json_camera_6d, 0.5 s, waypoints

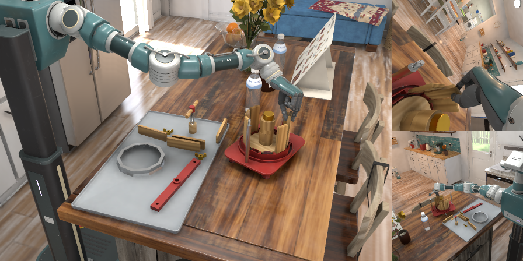R 312 -45 1343, -1 98 20, 93 8 -35, 0, tips 16 36 125, 17 55 126, 7 45 63, -11 42 56, -22 42 51. Base. Camera 904, -2 -83 -56
{"arm": {"position": [0.312, -0.045, 1.343], "rotation": [0.360, -0.185, 0.914, 0.933, 0.080, -0.351], "gripper": 0.000, "thumb": [0.016, 0.036, 0.125], "index": [0.017, 0.055, 0.126], "middle": [0.007, 0.045, 0.063], "ring": [-0.011, 0.042, 0.056], "little": [-0.022, 0.042, 0.051]}, "base": [0.000, 0.000, 0.000]}

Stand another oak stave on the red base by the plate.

{"arm": {"position": [0.312, -0.035, 1.351], "rotation": [0.360, -0.185, 0.914, 0.933, 0.080, -0.352], "gripper": 0.000, "thumb": [0.018, 0.049, 0.120], "index": [0.019, 0.042, 0.122], "middle": [0.007, 0.045, 0.063], "ring": [-0.011, 0.043, 0.056], "little": [-0.021, 0.041, 0.052]}, "base": [0.000, 0.000, 0.000]}
